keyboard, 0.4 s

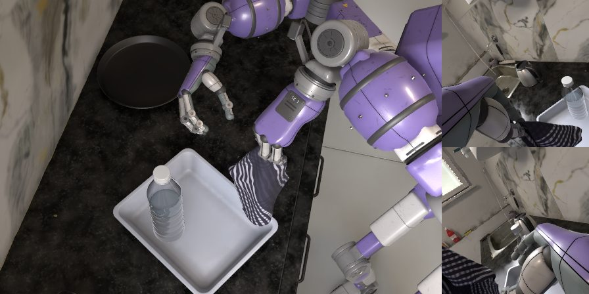R 5 1007 699, 50 39 -77, -84 -1 -55, 46, tips 15 16 125, 21 77 125, 4 77 126, -13 77 122. L 99 857 540, 0 100 1, 73 -1 68, 0, tips 15 -38 125, 22 -50 126, 4 -49 126, -12 -47 122. Camera 1259, 1 85 53, 100 -2 0

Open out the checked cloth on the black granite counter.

R> x1
